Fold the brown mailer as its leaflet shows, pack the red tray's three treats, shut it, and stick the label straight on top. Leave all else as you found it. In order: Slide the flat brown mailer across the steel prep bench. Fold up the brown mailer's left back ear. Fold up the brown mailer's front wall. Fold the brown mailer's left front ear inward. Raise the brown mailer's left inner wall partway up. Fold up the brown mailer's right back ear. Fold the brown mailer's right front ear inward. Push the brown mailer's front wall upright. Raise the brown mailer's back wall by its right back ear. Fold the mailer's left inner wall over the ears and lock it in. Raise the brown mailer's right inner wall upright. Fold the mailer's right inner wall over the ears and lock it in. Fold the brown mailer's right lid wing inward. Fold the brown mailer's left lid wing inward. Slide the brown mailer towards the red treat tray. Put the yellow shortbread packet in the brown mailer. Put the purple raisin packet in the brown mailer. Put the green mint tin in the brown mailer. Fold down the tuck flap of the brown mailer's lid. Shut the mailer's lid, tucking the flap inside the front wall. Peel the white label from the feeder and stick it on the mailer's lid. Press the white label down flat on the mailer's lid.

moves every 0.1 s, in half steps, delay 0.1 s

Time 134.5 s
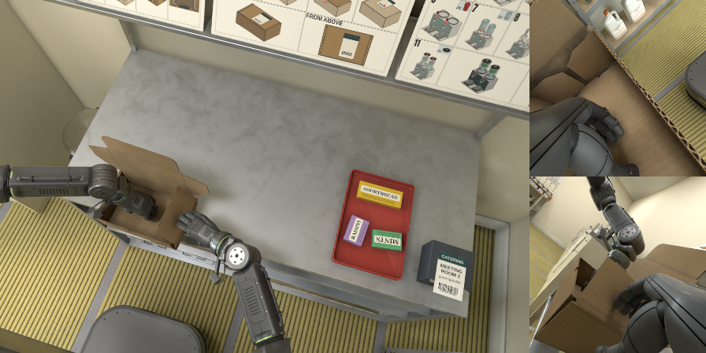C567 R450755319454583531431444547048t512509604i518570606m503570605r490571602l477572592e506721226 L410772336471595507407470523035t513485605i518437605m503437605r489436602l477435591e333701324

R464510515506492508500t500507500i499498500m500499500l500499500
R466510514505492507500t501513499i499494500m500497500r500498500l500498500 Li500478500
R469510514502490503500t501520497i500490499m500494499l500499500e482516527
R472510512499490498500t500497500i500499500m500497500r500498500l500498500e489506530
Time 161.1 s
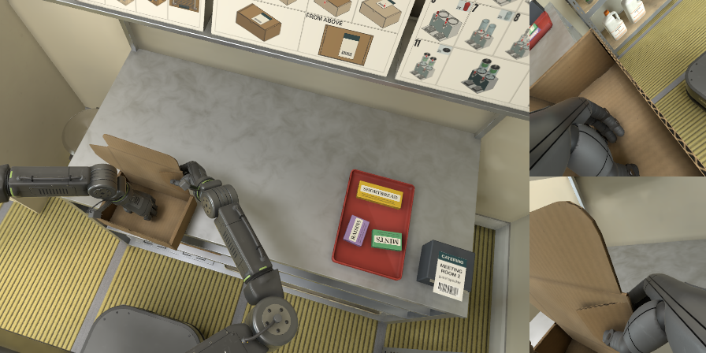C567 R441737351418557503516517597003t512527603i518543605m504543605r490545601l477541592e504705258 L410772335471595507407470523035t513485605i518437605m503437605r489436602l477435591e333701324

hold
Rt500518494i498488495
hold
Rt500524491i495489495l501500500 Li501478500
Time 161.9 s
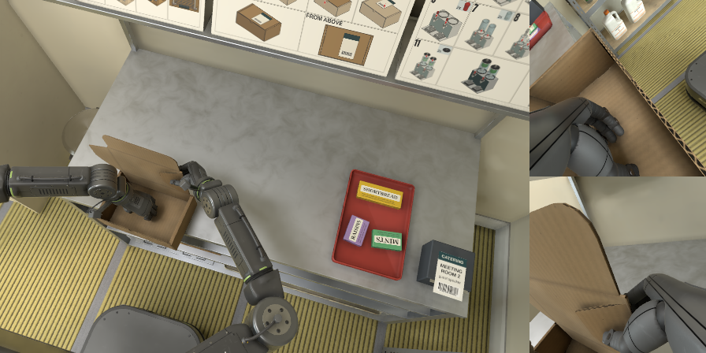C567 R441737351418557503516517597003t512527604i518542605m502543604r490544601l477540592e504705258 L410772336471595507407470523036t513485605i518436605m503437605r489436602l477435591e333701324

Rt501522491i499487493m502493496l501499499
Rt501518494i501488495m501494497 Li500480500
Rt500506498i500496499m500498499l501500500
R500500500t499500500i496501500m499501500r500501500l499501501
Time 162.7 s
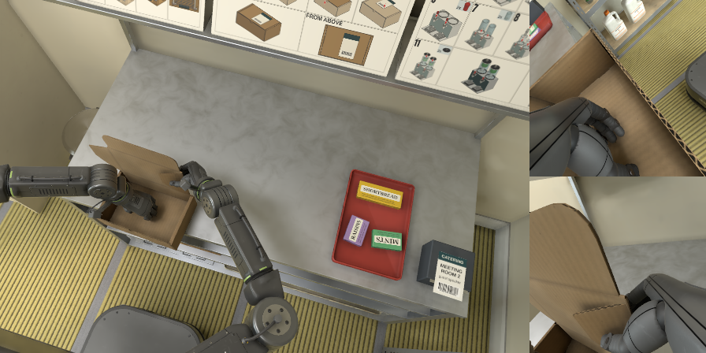C567 R442737351418557503516517597009t512523604i516544605m502545605r490546601l477542592e504705258 L410772335471596507407470523035t513485605i518437606m503436605r489436602l477435591e333701324

Rt500491499i500516499m500513500r500509501l499517500
Rt501490500i501514500m501514501r500512501l499516500
Rt502492500i502508500l500512500
Rr500506500l500506499
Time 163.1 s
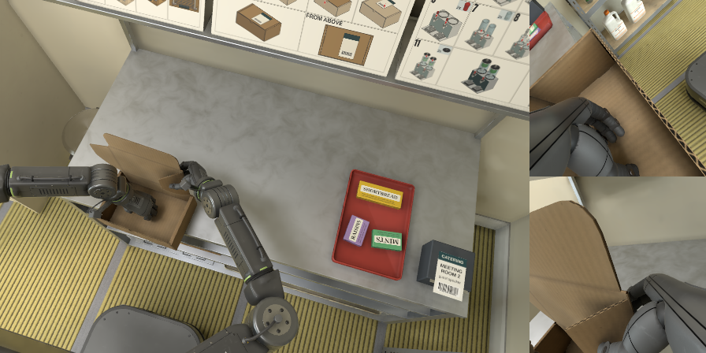C567 R442737351418557503516517597034t511512604i516560605m503559605r489558602l476559592e504705258 L410772336471595507407470523035t513485605i518437606m503436605r489436602l477435591e333701324

hold
Rt502497500i500504501m500504500r500505500l500505500 Li500478499
R500502493t502492500i500509501m500509500r500509500l501508500
R503502486t502492500i500508500
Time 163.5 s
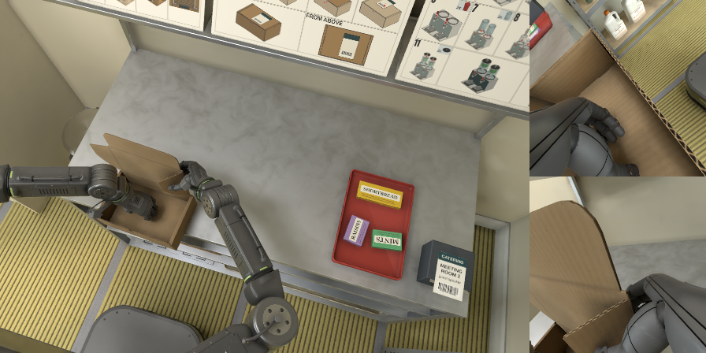C567 R442737351418557503516517597043t513508604i517563606m503563605r489564602l477565592e504705258 L410772335471595507407470523035t513485605i518437606m503436605r489436602l477435591e333701324

R504504481l500504500
R504504478l499503500
R506506477t500501500
R506506477 Li500478498
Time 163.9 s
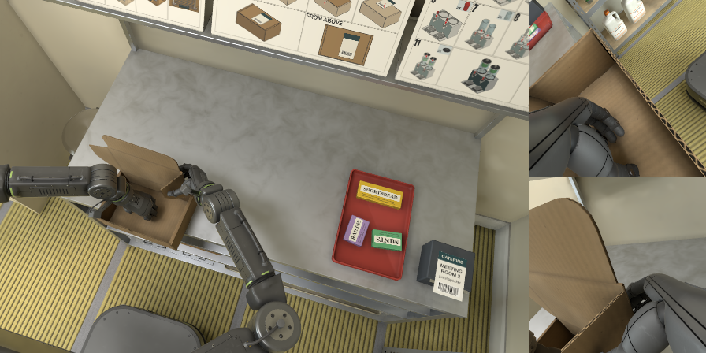C567 R442738347418557503516517597056t514501604i517570605m503570605r489570602l477572592e506705255 L410772335471595507407470523035t513485605i518437606m503436605r489436602l477435591e333701324

R517504476499500498500t500502500
R531502474498498494500t499503501
R547500470498498489500t499503501 Li501479499
R561496465498498487500t499503500
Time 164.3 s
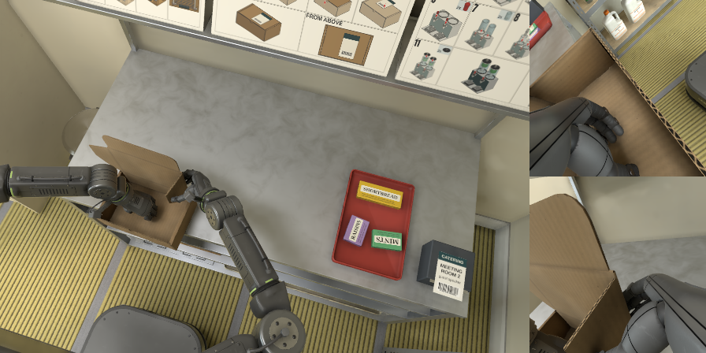C567 R446739343419558503516517597054t513504604i517570605m503570605r489570602l477572592e508704251 L410772336471595507407470523035t513485605i518436604m503437605r489436602l477435591e333701324

R568484454498498489500t500503500 Li501479500
R570468440499498491500t500504500
R569452427
R562442421
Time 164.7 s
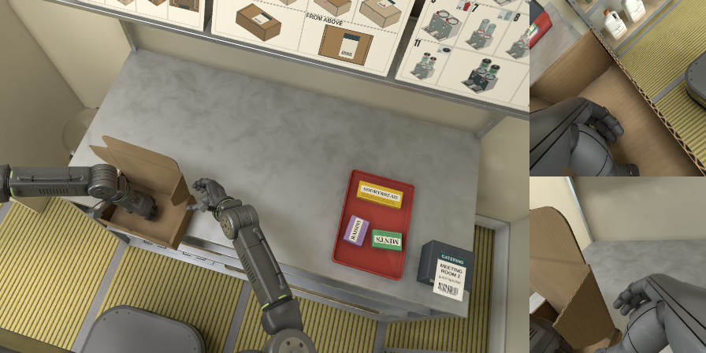C567 R457736335423563502516517597050t513508605i517570605m503570605r489570602l477572592e512701243 L410772336471595507407470523035t513485605i518436604m503437605r489436602l477435591e333701324

R541456440
R521474466 Li500480501
Li500481501
hold
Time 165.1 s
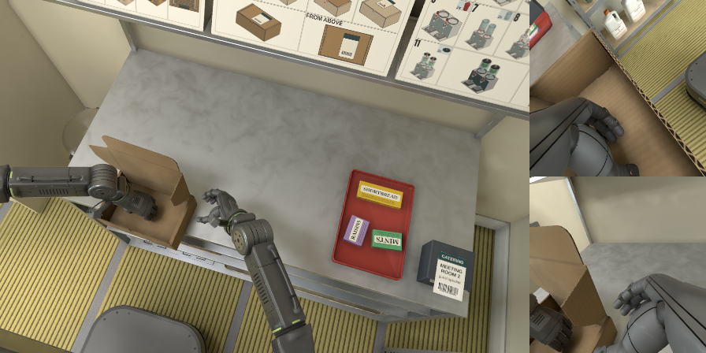C567 R463729326423564502516517597049t513509605i517570605m503570605r489570602l477572592e516695231 L410772335471595507407470523035t513485605i518437605m503437605r489436602l477435591e333701324

hold
L491472504
R497500499499496498500 L486426507e482454510
R486502490502486492500e500494507 L483382511i501483498e475432512
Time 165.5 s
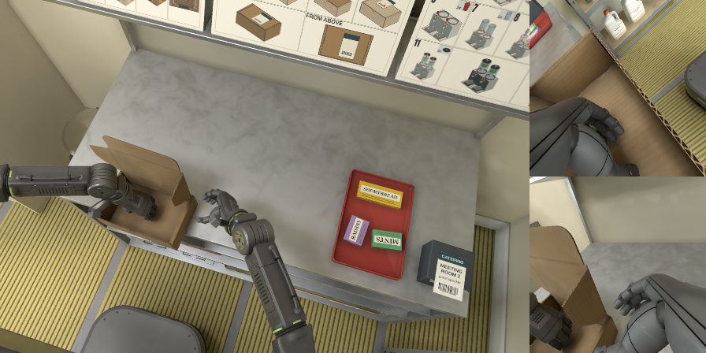C567 R464729326423564501516517597049t513509605i517570605m503570605r489570602l477572592e516695231 L409771336471595507408470523041t513485605i518426607m503437605r489436602l477435591e333701324

R471502476506474484500 L478362510t500507500i500502499m500493500r500493500l500494500
R459504468509464477500 L471380510496490498500t500513500i500504500m500487500r500487500l500488499
R455506466509458474500 L466412514488480493500t500514500i500501500m500486500r500486500l500487498
R454508468511456473500 L464444518482470491500i500499500
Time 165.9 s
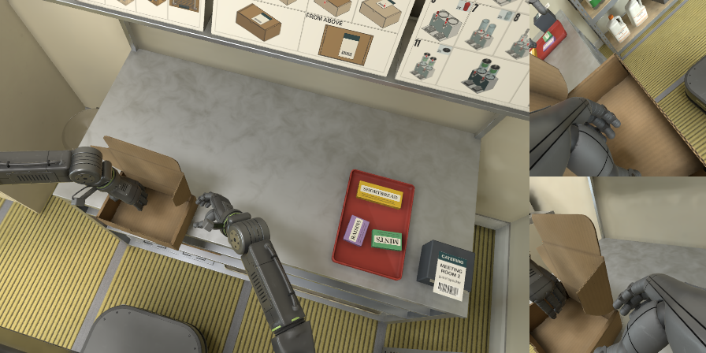C567 R460730323429570493503513599049t513509605i517570605m503570605r489570602l477572592e516694232 L406751338471595506407470521056t513493605i518422605m503427605r489427602l477426591e328690326

R454508468509456474500 L464464518479462487500
R453508467508456473500 L464476518477458487500m500499500
R453508467508456473500 L462480516477458484500i500501500
R453508469510456472500 L461484514475458485500
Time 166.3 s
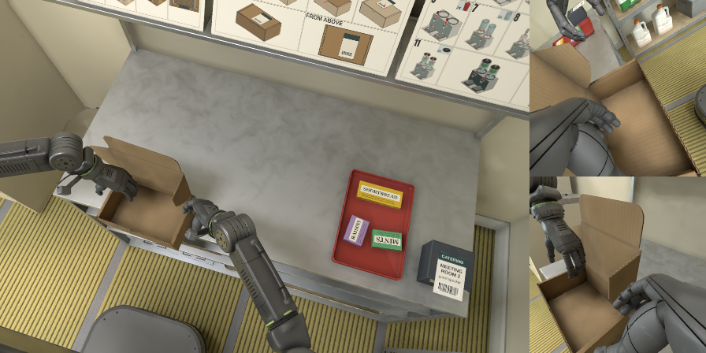C567 R453732317444581481480510598049t513509605i517570605m503570605r489570602l477572592e516694235 L401745340478597489403478504066t513500605i518421605m503421605r489421602l477421590e319689324

R452508472509456474500t500502500i500497500m500497500r500497500l500497500 L460486515477458484500
R452510479509456474500t500504500i500495500m500495500r500495500l500495500 L458488517475458485500e449502479
R454512486509456474500t500504500i500495500m500495500r500495500l500495500 L458488517477456484500
R453514496509458474500t500504500i500496500m500496500r500496500l500496500 L458488517477456484500
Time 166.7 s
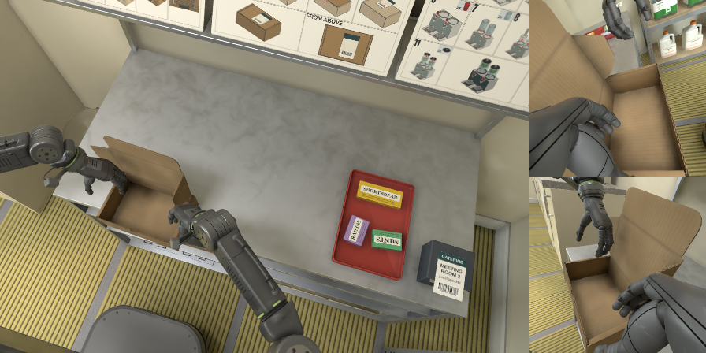C567 R446734313463589474458509590043t513511605i517566605m503566606r489567602l477568592e514695240 L395742343491596472402486483066t513500605i518422605m503421605r489421602l477421590e310690321

R455514502511458473500i500498500m500499500 L457490515477456484500
R455516509511458473500t500513498i500493499m500496499 L457490515475458485500
R454516514508456473500t500502500i500499500m500499500 L457490515475458485500
R454518522508456473500 L457488515475458485500
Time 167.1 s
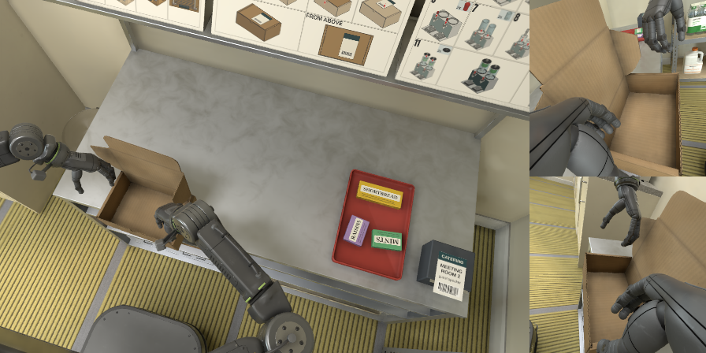C567 R439737314483595472439512579030t513519604i517561605m503562605r489564602l477565592e511697250 L389741345507591460408490461066t513500605i518422605m503421605r489421602l477421590e302691316

R454520524508456473500 L459490514477458484500
R456520528511458473500e453496576 L459490514477458484500
R456520528511458473500e452494572 L457490512477458484500
R459520528511458473500e450476573 L457490512477458484500
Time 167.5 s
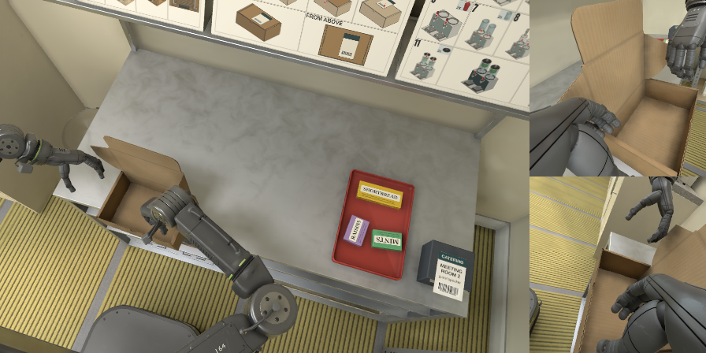C567 R433740318505597475424520562034t513516605i517563605m503563605r489564602l477565592e504698263 L382739348526584452419491442066t513500605i518422605m503421605r489421602l477421590e294692311

R460526527511458473500e450474568 L457490512475456485500
R465538526510462476500 L457490512475456485500
R468554527508466480500 L457488512475456485500
R476584526505478487500 L459490511477458484500
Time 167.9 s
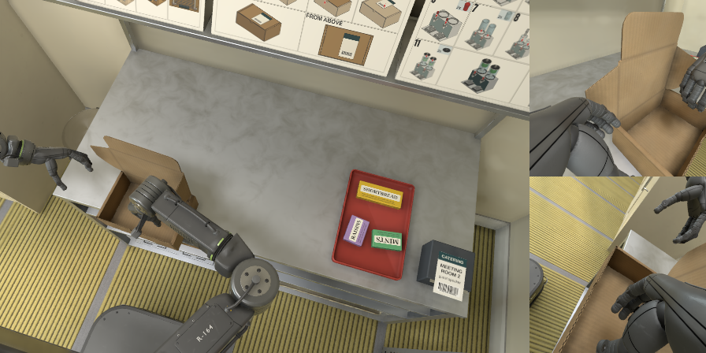C567 R427745323524596484415529545034t513516605i517563605m503563605r489564602l477565592e496694274 L376737350545574450435488425066t513500605i518422605m503421605r489421602l477421590e287692305

R484612526 L462490512478460486500
R493626524 L473492506484472491500
R497626521 L487496502492484496500
R501602512
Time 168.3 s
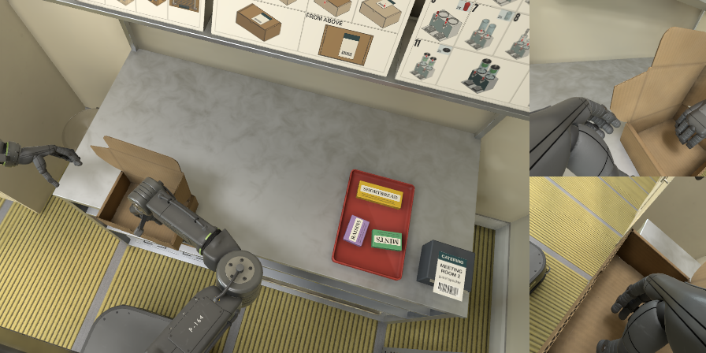C567 R424762328529595486414532539034t513516605i517563605m503563605r489564602l477565592e488701279 L371735352560565453451483415066t513500605i518422605m503421605r489421602l477421590e282691300

R502574503
R502540499
L501498497
Ri500504501m500503501
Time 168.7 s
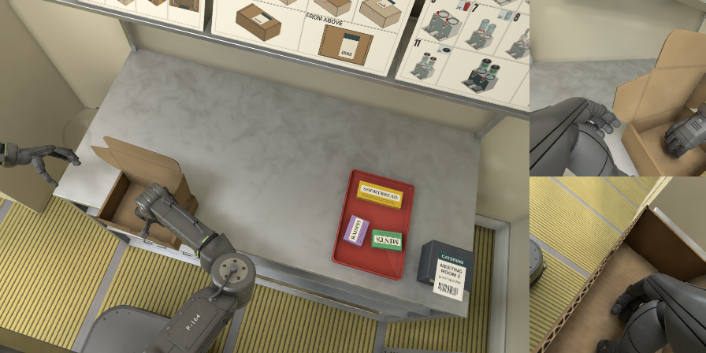C567 R424773330528595487413531539031t513516605i517559604m503560605r489564602l477565592e485707279 L370735352561564453452483414066t513500605i518422605m503421605r489421602l477421590e281691299

R507516495i501506502m500504501
Ri501507502m500506501
Ri501508502
Ri501510502m500507502
Ri501511502m500507502
Ri501512502m500508502 L504498499
Ri501512502
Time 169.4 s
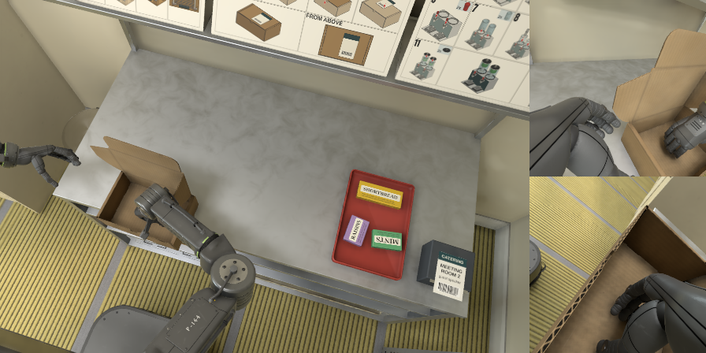C567 R423773330528595488413530539031t513516605i518558604m504560604r489564602l477565592e485708278 L370735352561564453452483414066t513500605i518422605m503421605r489421602l477421590e281691299

Ri501513503m500508503
Ri501514503m500509503
Ri501515502
Ri501516501
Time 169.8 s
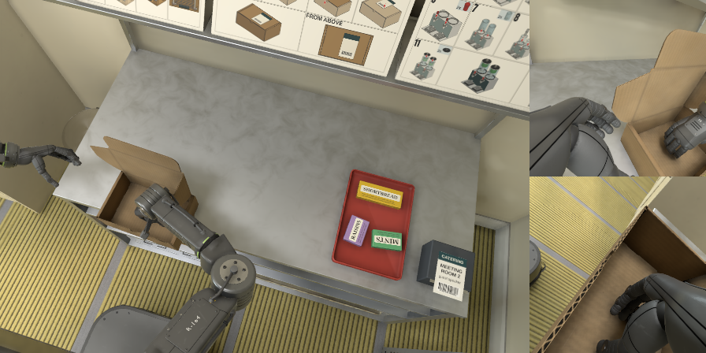C567 R424772330528595488413530540032t513516605i518559605m504562605r489564602l477565592e485708278 L371735352561564453452483414066t513500605i518422605m503421605r489421602l477421590e282691299

Rm499509502
Ri501517501 L510504522
Ri501518501 L527512564e546514546
Ri501519500 L544520603e578522572
Rm499509502 L554524625e602530583
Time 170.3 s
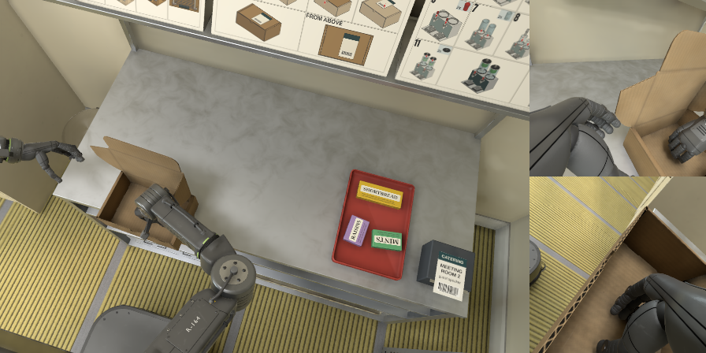C567 R424772330528595488413530540033t513516605i517560605m503563605r489564602l477565592e485708278 L373736357561564453452483414066t513500605i518422605m503421605r489421602l477421590e284692302

Ri501520500 L560528626500498500500e616530581
L565528613
Ri501521500 L572528584
Rm499509502 L577526542
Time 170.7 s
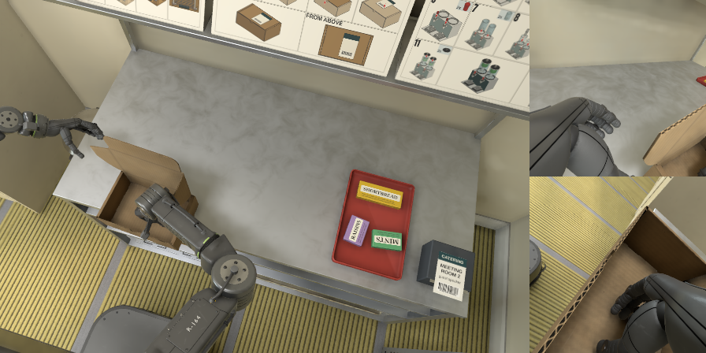C567 R424772330528595488413530539033t513516605i517560605m503563605r489564602l477565592e485708278 L382740377561563452451482414066t513500605i518422605m503421605r489421602l477421590e302697315

Ri502522500 L567520513
Ri502522500
Ri502523500m499509503 L518506498
R503518498498500497500
